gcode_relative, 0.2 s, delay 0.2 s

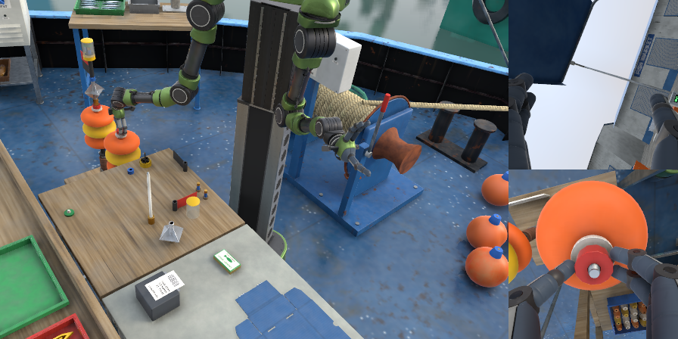R 102 -685 872, 1 2 -100, 54 84 2, 38, tips 0 -28 145, 12 27 146, -12 26 147. L 402 523 1431, 59 55 59, 43 40 -81, 126, tips 0 75 145, 12 -74 147, -12 -74 147. Base. Camera 1544 608 2178, -73 -28 -63, -43 90 10

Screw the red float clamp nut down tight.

T1 G91 G1 X0.0 Y0.0 Z0.0 A-0.4 B0.3 C1.0 S19.1
T1 M100 (thumb) 0.0 12.3 -4.8
T1 M100 (index) 0.0 -8.9 -2.9
T1 M100 (middle) 0.0 -9.6 -2.8
